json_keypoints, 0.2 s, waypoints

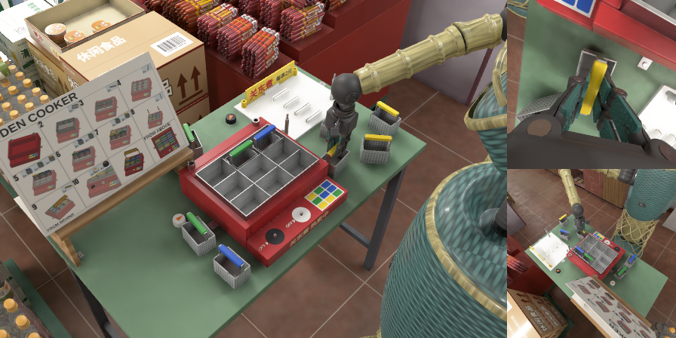R 555 -368 88, 0 0 -100, 100 -4 0, 16. Base. Camera 79 664 1233, 41 -52 -75, -79 -61 0
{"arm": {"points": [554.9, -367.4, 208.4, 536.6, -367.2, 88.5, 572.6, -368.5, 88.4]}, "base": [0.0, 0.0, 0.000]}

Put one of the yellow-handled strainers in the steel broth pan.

{"arm": {"points": [555.1, -368.1, 236.9, 544.9, -368.2, 117.0, 564.9, -368.9, 116.9]}, "base": [-0.1, 0.0, 0.000]}
